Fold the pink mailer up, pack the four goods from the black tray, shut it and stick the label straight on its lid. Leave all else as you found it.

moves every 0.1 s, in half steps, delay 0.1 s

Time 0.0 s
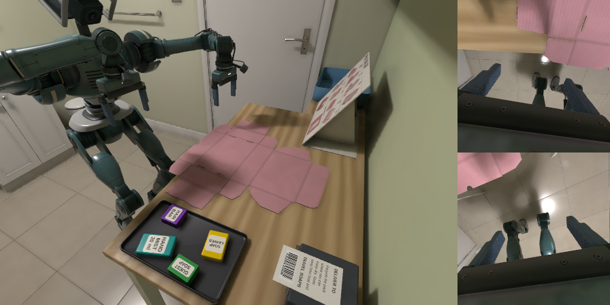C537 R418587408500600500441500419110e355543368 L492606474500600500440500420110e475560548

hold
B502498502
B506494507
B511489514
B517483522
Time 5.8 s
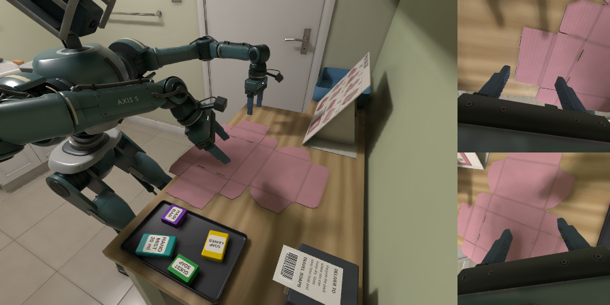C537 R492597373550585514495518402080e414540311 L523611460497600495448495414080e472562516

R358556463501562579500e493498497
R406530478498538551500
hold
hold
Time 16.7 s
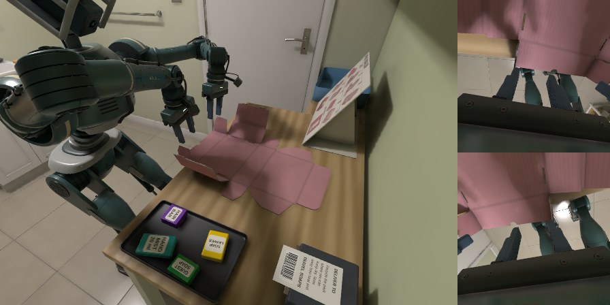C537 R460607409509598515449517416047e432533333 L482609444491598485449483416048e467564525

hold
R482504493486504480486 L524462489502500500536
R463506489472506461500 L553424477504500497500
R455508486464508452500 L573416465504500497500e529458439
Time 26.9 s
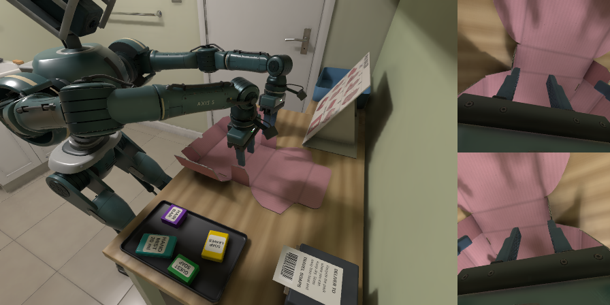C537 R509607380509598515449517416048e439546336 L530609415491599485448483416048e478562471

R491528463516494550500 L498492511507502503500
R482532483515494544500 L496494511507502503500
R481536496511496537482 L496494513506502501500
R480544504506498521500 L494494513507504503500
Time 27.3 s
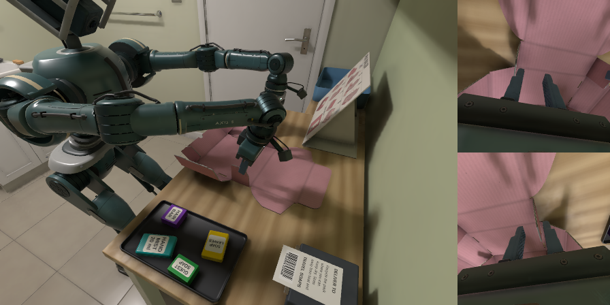C537 R508611374481595523448511415032e446557345 L530608416489599489448485416034e478561470

R483546509502500508476e498516498 L495492515507504503500
R489528506 L495492515507502503500
R496508503497500496500 L495492515507502503500
R497498505487500484500 L497496515507502503500
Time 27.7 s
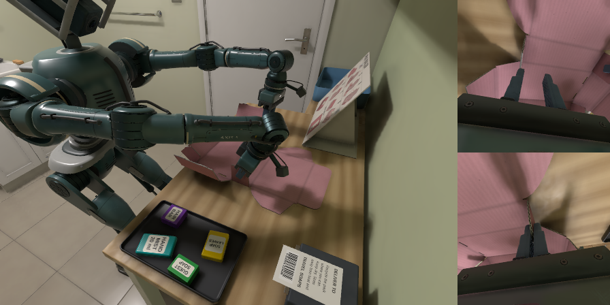C537 R504620375469591527448507415003e448562349 L529606420487599494446488417034e478559471

R493494507474500472500 L496496513507502503500
R492492510467502466500 L497496515507502503500
R488492513464502462500 L495496517507504503500
R486492513465502458500 L495500517507504503500
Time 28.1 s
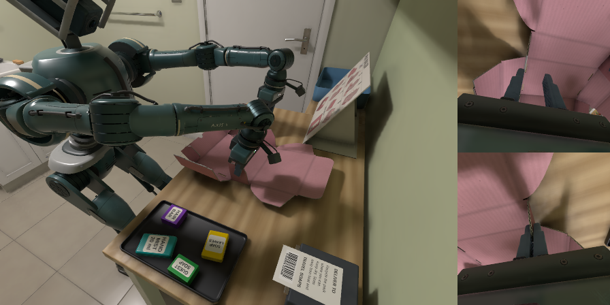C537 R503619376481597515448503415002e444553341 L528605422485599499445491417034e478559470

R484494513467502456500e475426497 L495504517507502503500
R484496513468502453500e480430510 L496508513507502503500
R483498516468500453500 L496512511507502503482
R480500514471498455500e492458524 L493524507507502503500
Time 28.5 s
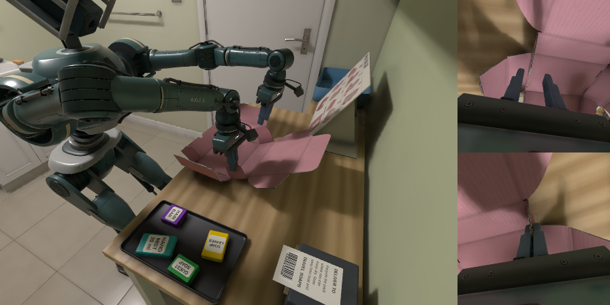C537 R499617379515598488446498416002e438538339 L527606426483598505443494418034e478559471

R480502514473498454500e501476526 L493540507
R486504511479500465500e505488524 L493550505
R493502505491500483500 L491554504500500500484
R500502502 L493540504
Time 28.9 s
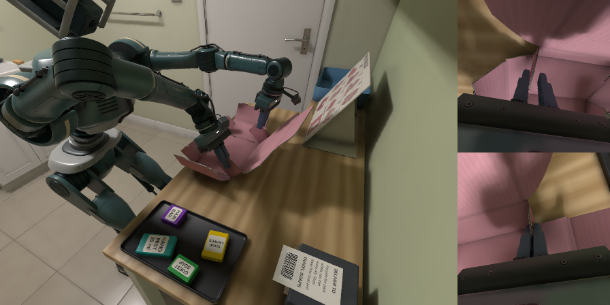C537 R495618381544585470445498416002e438532344 L525613428482598508443496418016e479562473

L496518501
hold
R502502500500500500524 L498508498
R498496502
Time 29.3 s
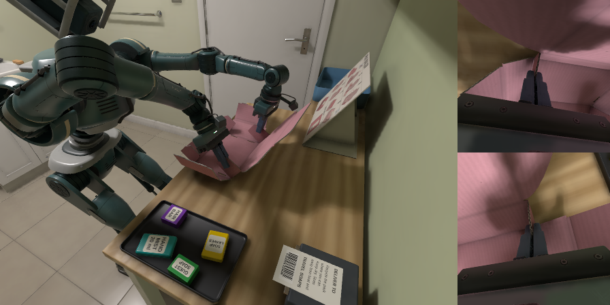C537 R495618381545584469445498416002e438532345 L525617428483598508443496418002e479565475

R495488505500500500540
R489476508500494502540 L494510499496498493500
R484468511499484506540e491492494 L488512502491494477500e503496577
R482462514498476511540e479476486 L485514505487492466500
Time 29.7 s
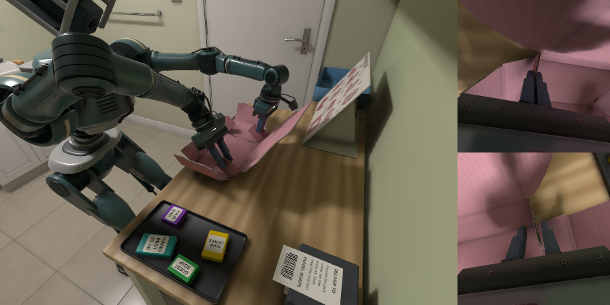C537 R494615382545584470447498415031e437530344 L524617428484598507444497417002e479565477

R481464516497460517540 L483518505482490461500
R479472516497442525540 L481522508477490454500
R475480519494430532540 L482528510472492450500
R471484520494424532538 L482530512470498451500
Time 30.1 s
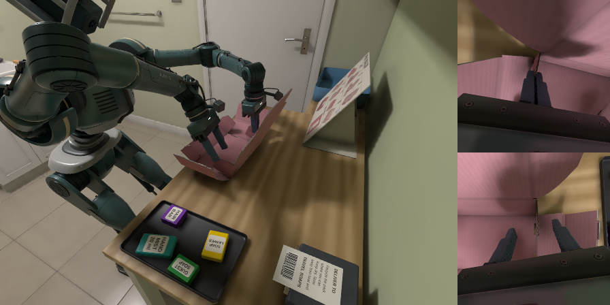C537 R489608386542589481474491404067e432527339 L521618430514599493450501414002e478564500

R467488521494424532500 L485528509479500465500
R465490519494424532500 L491520504491500487500
R465494519494424532500e502516487
R463496518494424532500e507516495 L498514500
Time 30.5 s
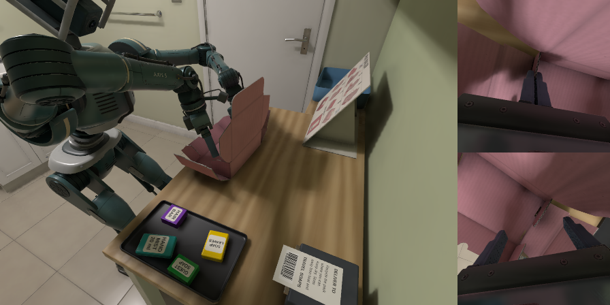C537 R483605390529595494523487404099e430530332 L518620431539589477451500413002e473568515

R461496518494424532500e512520500 L498514500503502504500
R460496516494424532500e518522509
R472500512497442525500e514516509
R489500504498472513500
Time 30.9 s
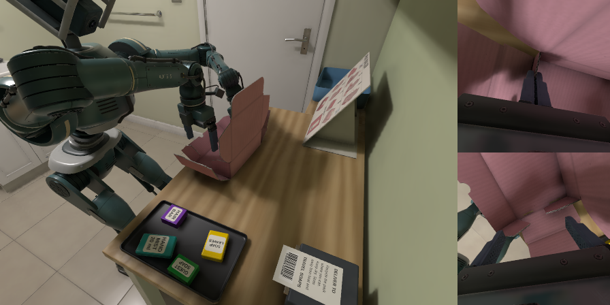C537 R475604394508600501573495432105e432533332 L518621431539589477451500413002e473568515

R498500500
hold
hold
R499516504500498500500
